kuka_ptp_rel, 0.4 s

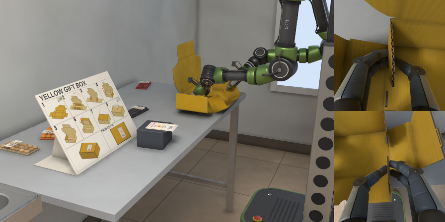R joints -8 -28 113 47 -52 63, 416 -120 72, 64 1 -76, 2 -100 0, 0, tips 0 -9 144, 12 6 146, -12 6 146. L joints -4 -6 91 47 -57 65, 539 128 26, 57 0 -82, 1 -100 0, 0, tips 0 7 144, 12 -8 145, -12 -6 147. Torso joints 695. Base. Camera -236 1911 632, 43 -85 -31, -89 -45 0

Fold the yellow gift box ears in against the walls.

R: PTP_REL {A1 1.45, A2 7.97, A3 -1.98, A4 -5.04, A5 -12.80, A6 12.28}
L: PTP_REL {A1 0.01, A2 0.04, A3 -0.07, A4 0.01, A5 0.00, A6 -0.02}
L: GRIP(0.4)
